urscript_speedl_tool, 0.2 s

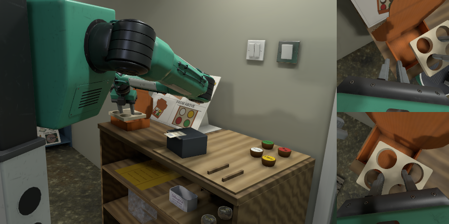R -186 332 1297, 8 90 43, 98 0 -19, 46. L -256 300 1436, 43 90 0, -1 1 -100, 18. Base. Camera 1216, 1 24 97, 100 -3 0

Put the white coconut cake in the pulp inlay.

speedl(in_tool([0.000, 0.000, 0.000, 0.00, 0.00, 0.00]), a=5) # right
rq_move(152) # right
speedl(in_tool([0.026, -0.042, -0.028, -0.26, -0.02, 0.64]), a=5) # left
rq_move(213) # left
set_base([0.000, 0.000, 0.00])
